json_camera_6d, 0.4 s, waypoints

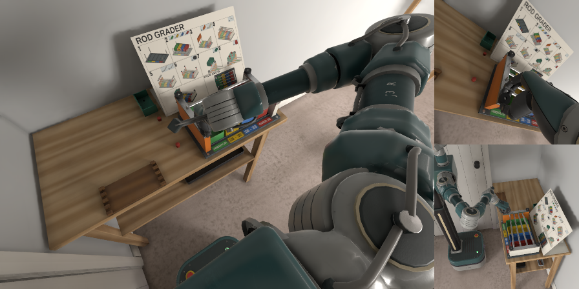R -40 -47 608, 0 52 85, -36 -80 49, 21, tips 13 29 124, 24 65 125, 6 64 125, -10 42 56, -22 42 51. Base. Head -32 59. Camera 628, 0 -52 -85
{"arm": {"position": [-0.040, -0.047, 0.608], "rotation": [-0.933, 0.308, -0.187, -0.361, -0.796, 0.487], "gripper": 0.021, "thumb": [0.013, 0.029, 0.124], "index": [0.024, 0.065, 0.125], "middle": [0.006, 0.064, 0.125], "ring": [-0.010, 0.042, 0.056], "little": [-0.022, 0.042, 0.051]}, "base": [0.000, 0.000, 0.000], "head": [-0.559, 1.022]}

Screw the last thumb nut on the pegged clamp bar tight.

{"arm": {"position": [-0.042, -0.050, 0.609], "rotation": [-0.948, -0.274, 0.162, 0.318, -0.813, 0.488], "gripper": 0.002, "thumb": [0.016, 0.038, 0.121], "index": [0.023, 0.060, 0.124], "middle": [0.006, 0.060, 0.123], "ring": [-0.010, 0.043, 0.056], "little": [-0.021, 0.042, 0.051]}, "base": [0.000, 0.000, 0.001], "head": [-0.559, 1.022]}
